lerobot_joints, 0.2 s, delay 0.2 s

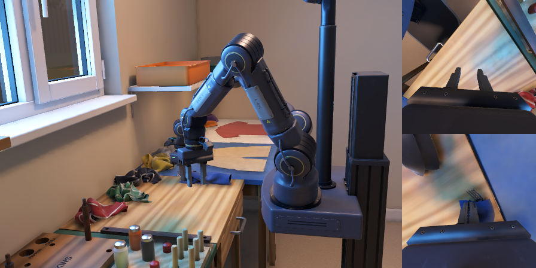R joints 4 51 4 85 -32 48 -134, 540 -209 777, 0 -1 -100, -42 -91 1, 2. L joints -9 25 9 116 -31 50 -10, 387 134 891, 0 0 -100, 77 64 0, 39. Torso joints 468. Base. Camera 44 1354 1353, 25 -94 -23, -97 -25 -4
{"right_j1.pos": 3.7, "right_j2.pos": 51.3, "right_j3.pos": 3.6, "right_j4.pos": 85.3, "right_j5.pos": -32.5, "right_j6.pos": 47.7, "right_j7.pos": -133.6, "right_grip.pos": 2, "left_j1.pos": -8.7, "left_j2.pos": 24.8, "left_j3.pos": 9.5, "left_j4.pos": 116.0, "left_j5.pos": -30.8, "left_j6.pos": 49.9, "left_j7.pos": -10.5, "left_grip.pos": 36, "t1.pos": 468.0, "forward.pos": 0.0, "left.pos": 0.0, "turn_left.pos": 0.0}

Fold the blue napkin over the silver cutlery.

{"right_j1.pos": 3.8, "right_j2.pos": 51.0, "right_j3.pos": 3.7, "right_j4.pos": 85.2, "right_j5.pos": -32.3, "right_j6.pos": 48.2, "right_j7.pos": -133.8, "right_grip.pos": 5, "left_j1.pos": -8.7, "left_j2.pos": 24.8, "left_j3.pos": 9.5, "left_j4.pos": 116.0, "left_j5.pos": -30.8, "left_j6.pos": 49.9, "left_j7.pos": -10.5, "left_grip.pos": 36, "t1.pos": 467.9, "forward.pos": -0.2, "left.pos": 0.2, "turn_left.pos": 0.0}
